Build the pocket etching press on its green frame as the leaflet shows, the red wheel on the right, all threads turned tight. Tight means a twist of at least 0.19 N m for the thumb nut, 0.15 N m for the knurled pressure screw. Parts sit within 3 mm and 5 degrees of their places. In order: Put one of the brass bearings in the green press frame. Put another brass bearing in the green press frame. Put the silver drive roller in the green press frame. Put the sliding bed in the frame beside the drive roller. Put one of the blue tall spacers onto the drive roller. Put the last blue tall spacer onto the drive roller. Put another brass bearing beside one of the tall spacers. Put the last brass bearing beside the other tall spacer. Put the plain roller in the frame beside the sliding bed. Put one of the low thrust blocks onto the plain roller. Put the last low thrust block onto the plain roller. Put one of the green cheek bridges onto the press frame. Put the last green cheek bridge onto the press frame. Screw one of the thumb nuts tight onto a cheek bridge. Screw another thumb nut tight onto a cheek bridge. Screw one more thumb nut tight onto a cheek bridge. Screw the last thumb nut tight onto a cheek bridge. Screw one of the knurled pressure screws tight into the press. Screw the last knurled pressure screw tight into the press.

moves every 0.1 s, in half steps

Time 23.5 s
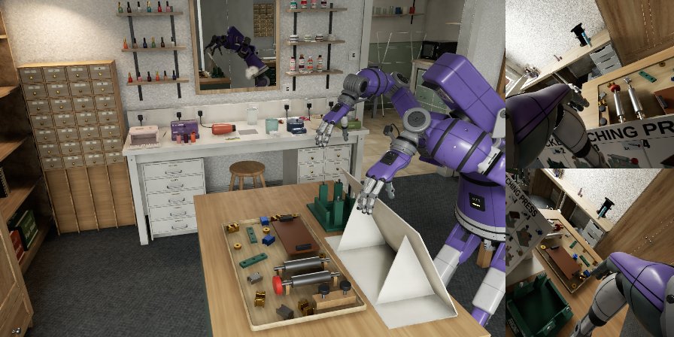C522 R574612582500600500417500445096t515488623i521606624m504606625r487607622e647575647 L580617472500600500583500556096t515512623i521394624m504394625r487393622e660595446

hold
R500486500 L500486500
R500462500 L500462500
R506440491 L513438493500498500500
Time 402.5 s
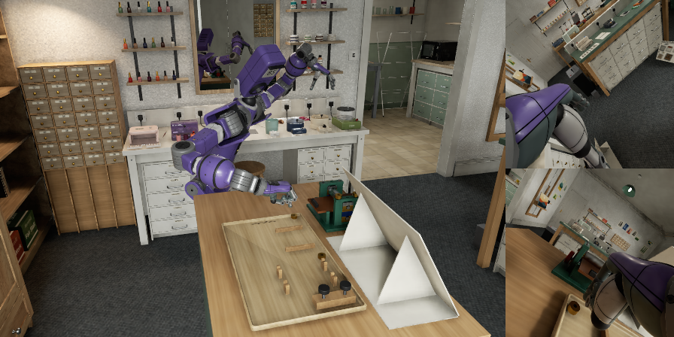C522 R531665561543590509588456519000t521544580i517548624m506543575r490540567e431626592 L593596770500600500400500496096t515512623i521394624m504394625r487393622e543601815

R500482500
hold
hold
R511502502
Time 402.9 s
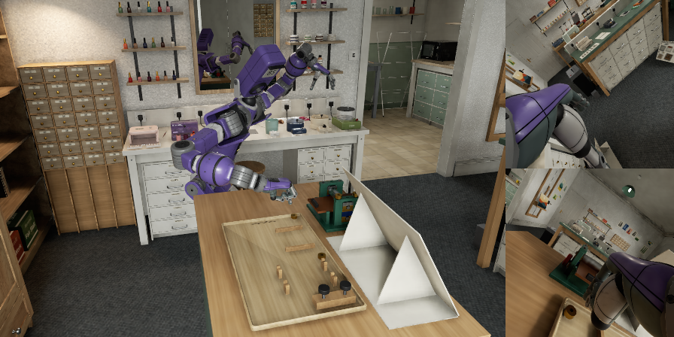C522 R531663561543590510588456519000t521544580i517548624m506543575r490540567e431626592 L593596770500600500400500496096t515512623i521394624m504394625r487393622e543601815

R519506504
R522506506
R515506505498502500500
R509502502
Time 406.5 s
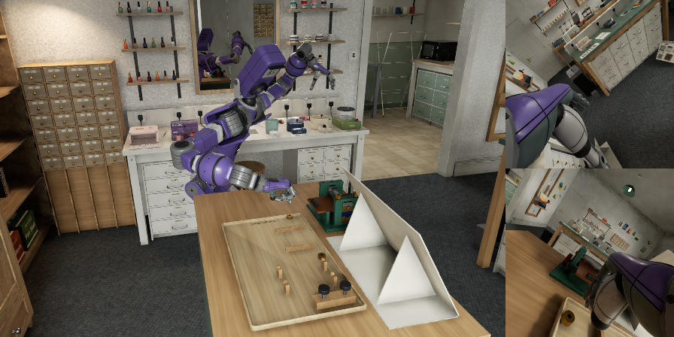C522 R531663561543590509588456519000t521544586i517551626m506543575r490540567e431626593 L593596770500600500400500496096t515512623i521394624m504394625r487393622e543601815

Rt496468542i497545502
Rt495450532i499546498
Rt496456513i500535495
Rt498473500
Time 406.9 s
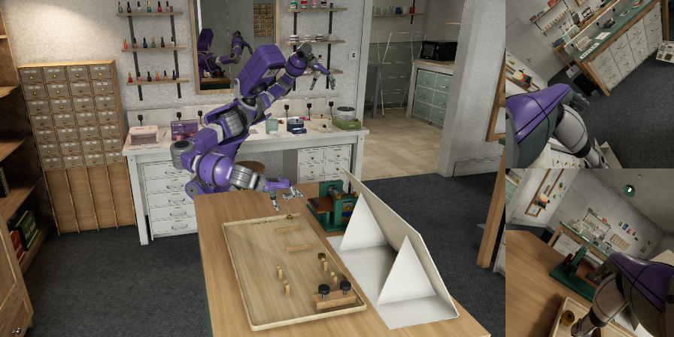C522 R531663561543590509588456519063t515495624i515602625m506543575r490540567e431626593 L593596770500600500400500496096t515512623i521394624m504394625r487393622e543601815

hold
hold
hold
R502494502498500513500t500507501i500497501
R505486503495500526500t500513501i500492501
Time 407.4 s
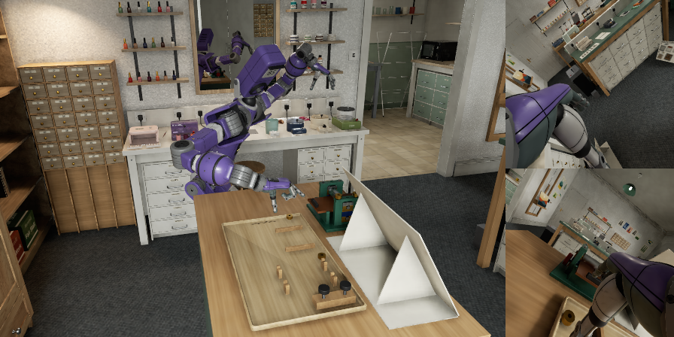C522 R530663561540591509589459519069t515490624i515604624m506543575r490540567e431625592 L593596770500600500400500496096t515512623i521394624m504394625r487393622e543601815

R509482504491500538500t500515501i500488501
R509484506491500547500t500512500i500490500
R509496504491502547500t500512500i500494499
R509512502492502540500t500514500i500492499
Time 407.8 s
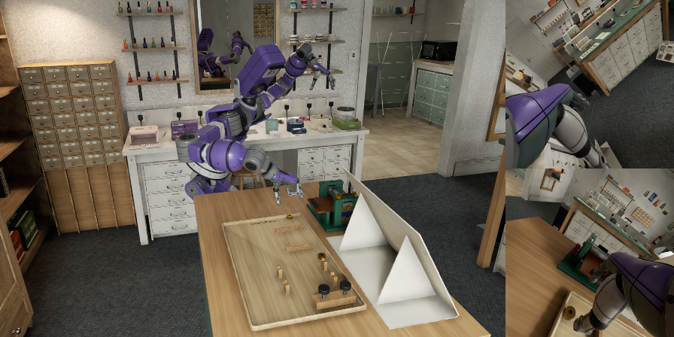C522 R531660562510599503597490520045t515507624i515590626m506543575r490540567e439617587 L593596770500600500400500496096t515512623i521394624m504394625r487393622e543601815

R504528501495500524500t500513500i500489500
R500534502t500510500i500489500
R498524500t500502500i500488500
Rt500501500i500495500
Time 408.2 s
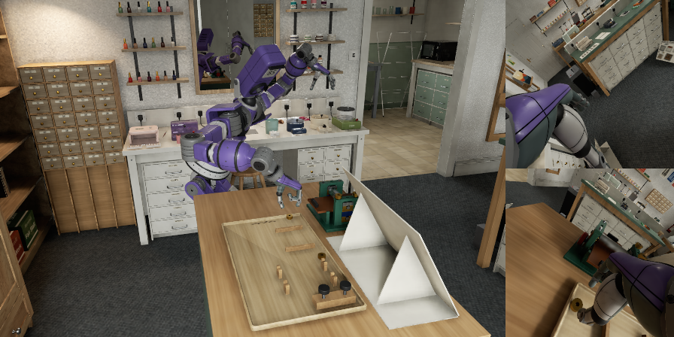C522 R531666562500600500598500520025t515520624i515577626m506543575r490540567e442616586 L593596770500600500400500496096t515512623i521394624m504394625r487393622e543601815

Rt500502500i500495500
Rt500501500r500500499
Rt501505499i501492499m500500498r500500498
R500502500t500502500i500498500m500501500r500500499
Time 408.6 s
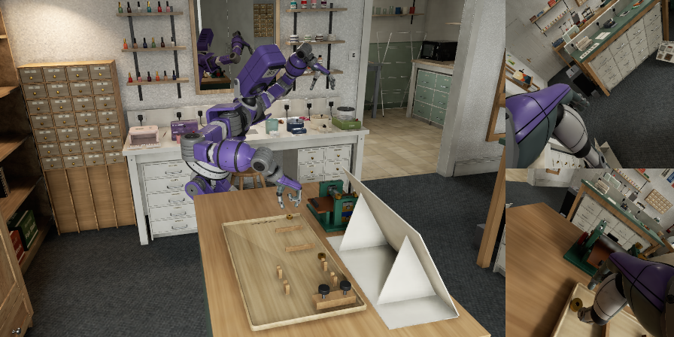C522 R531666562500600500598500520020t515522624i515571625m506543574r490540566e442616586 L593596770500600500400500496096t515512623i521394624m504394625r487393622e543601815

R500516500t500501500m500500501r500500501
R500532500t500499500m500500501r500500501
R502538500
R502536500
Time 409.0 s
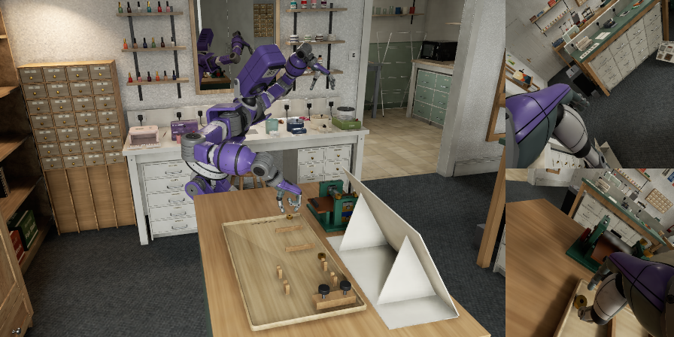C522 R531672562500600500598500520020t515523624i515571626m506543574r490540566e442616586 L593596770500600500400500496096t515512623i521394624m504394625r487393622e543601815

R500532500
R498526500
R498516500
hold
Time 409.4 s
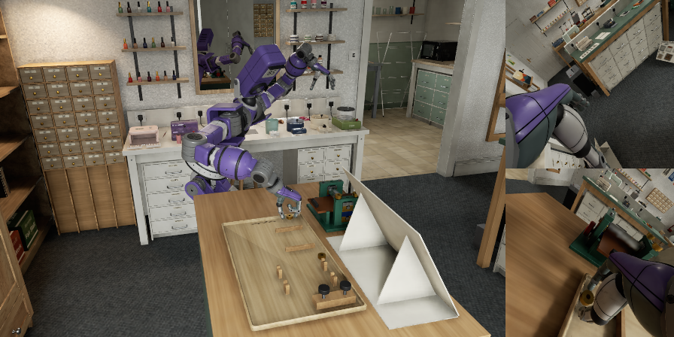C522 R531677562500600500598500520020t515523624i515571626m506543574r490540566e443616585 L593596770500600500400500496096t515512623i521394624m504394625r487393622e543601815

hold
hold
Rt500504501i500494500
hold
Rt500505500i500494500
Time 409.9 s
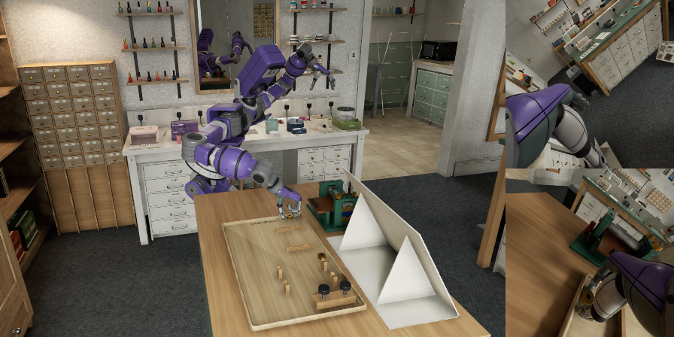C522 R531677562500600500598500520014t515526625i515566626m506543574r490540566e443616585 L593596770500600500400500496096t515512623i521394624m504394625r487393622e543601815

Rt500506500i500494500
Rt500506500i500494500
Rt500501499i500498499
Rt500504498i501494498m500500499r500500499
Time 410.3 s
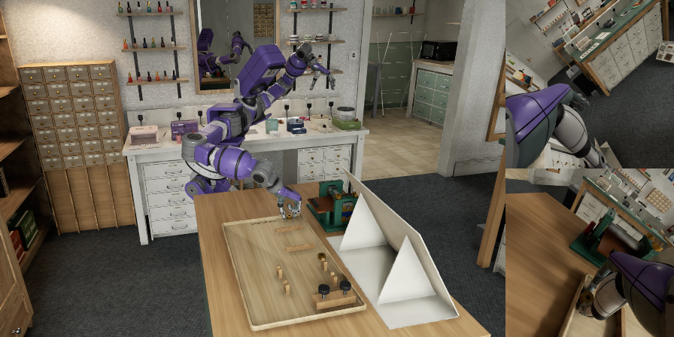C522 R531677562500600500598500520010t515528625i515564626m506543574r490540566e443616585 L593596770500600500400500496096t515512623i521394624m504394625r487393622e543601815

Rt501509497i502490497m500500497r500500497
Rt501513497i502488497
Rm500500497r500500497
Rm500500497r500500497
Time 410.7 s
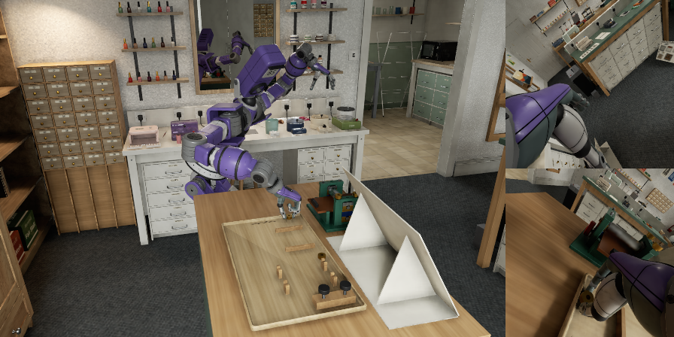C522 R531677562500600500598500520009t515529624i516562626m506544571r490540562e443616585 L593596770500600500400500496096t515512623i521394624m504394625r487393622e543601815

Ri501488496m500500497r500500497
Rm500500497r500500497
hold
Rm500500497r500501497
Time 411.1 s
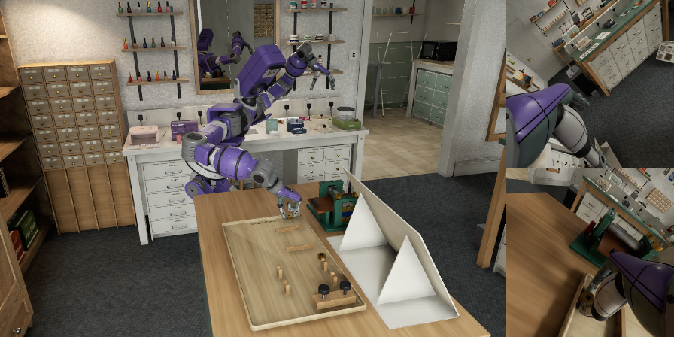C522 R531677562500600500598500520009t515529624i515562626m506544567r490540559e443616585 L593596770500600500400500496096t515512623i521394624m504394625r487393622e543601815

R500488500
R502466500m500500497
R511444506m500500497r500501499
R529426514
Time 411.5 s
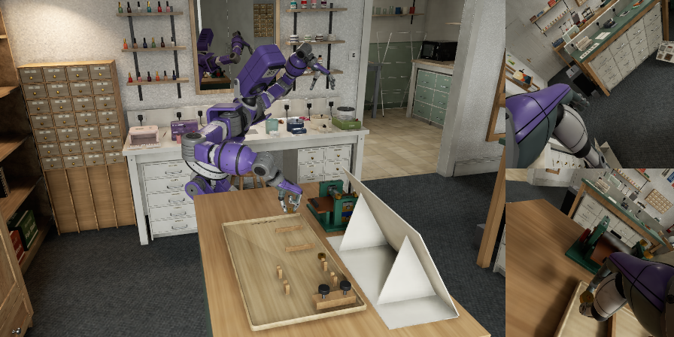C522 R533669563500600500598500520009t515529624i515562625m506544563r490542557e443616586 L593596770500600500400500496096t515512623i521394624m504394625r487393622e543601815

R547420521m500501499r500501499
R563424528
R572428532
R576434534
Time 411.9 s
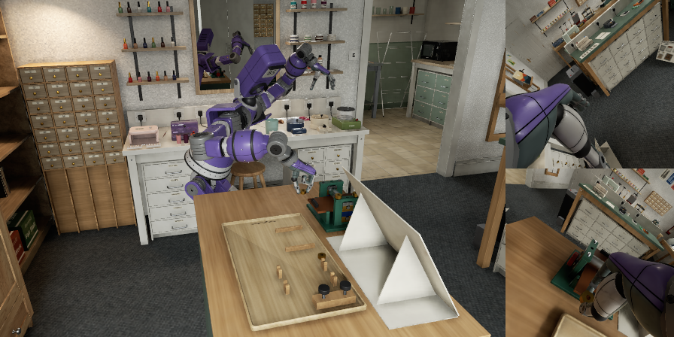C522 R547652569500600500598500520010t515529624i515562625m506545563r490543556e452614582 L593596770500600500400500496096t515512623i521394624m504394625r487393622e543601815

R581440537
R581450537e573476489 Le500500498
R588458539
R594472540
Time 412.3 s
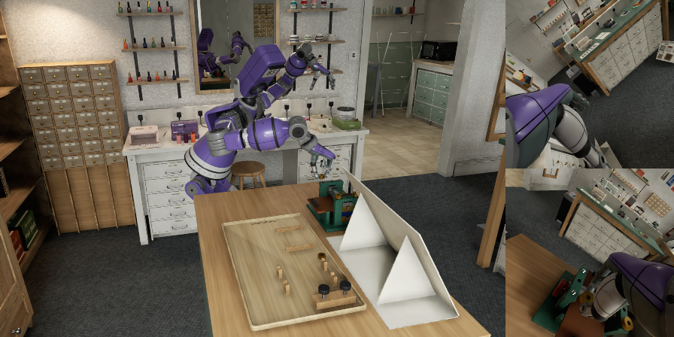C522 R565642577500600500598500520010t515529624i515562625m506545563r490543556e468609580 L593596770500600500400500496096t515512623i521394624m504394625r487393622e543601815

R592494543
R590504541500498498500
R565516530
R532528516
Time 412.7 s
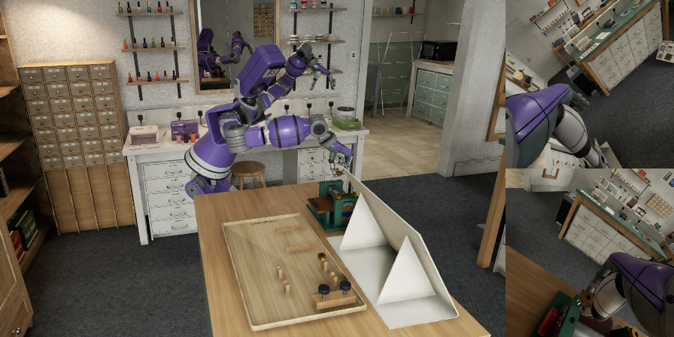C522 R581644584500600500598500521010t515529624i515562625m506545563r490543556e485607581 L593596770500600500400500496096t515512623i521394624m504394625r487393622e543601815

R509528504
hold
hold
hold
R498500500
